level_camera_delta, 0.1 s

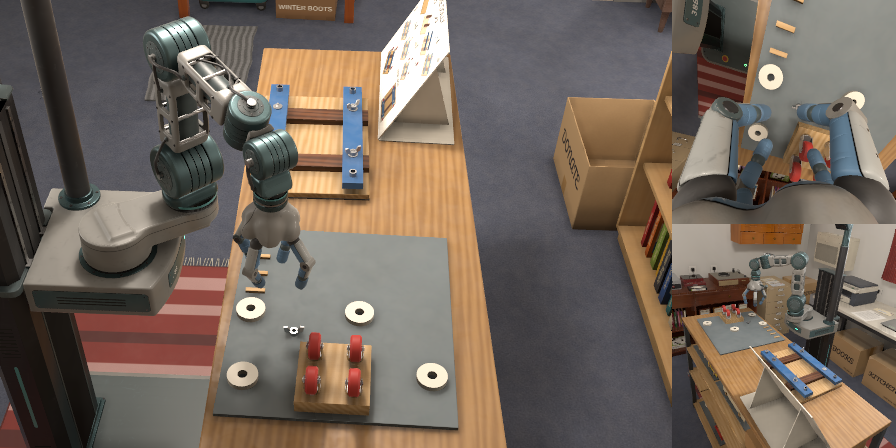R -93 1135 1147, -2 100 0, 87 2 -50, 80, tips 0 -36 157, 36 0 157, 0 63 157, -37 0 158. Base. Camera 1308, 2 67 75, 100 -2 0

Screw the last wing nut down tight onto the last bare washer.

R514508495501506499490t500500500i500500500m500488500r500500500 B500500500
